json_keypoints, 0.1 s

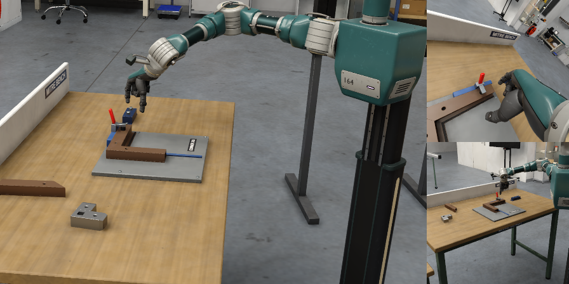R 473 -577 140, 11 -4 -99, -10 -99 3, 52, tips 15 1 124, 15 93 125, 6 44 74, -10 40 66, -22 39 60. Base. Camera 1593 1022 793, -63 -68 -37, -75 66 5
{"arm": {"points": [459.4, -572.3, 259.6, 476.3, -540.8, 139.5, 469.1, -612.6, 141.3], "thumb": [15.0, 1.1, 124.5], "index": [15.4, 93.0, 125.2], "middle": [6.1, 43.5, 74.4], "ring": [-9.9, 40.3, 66.2], "little": [-21.7, 38.9, 59.9]}, "base": [0.0, 0.0, 0.000]}

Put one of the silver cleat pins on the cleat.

{"arm": {"points": [455.5, -598.4, 260.7, 457.7, -568.3, 139.9, 459.9, -635.0, 141.7], "thumb": [15.0, 4.8, 124.5], "index": [15.4, 87.1, 125.3], "middle": [6.1, 43.5, 74.1], "little": [-21.2, 39.0, 59.6]}, "base": [-0.1, -0.1, 0.000]}
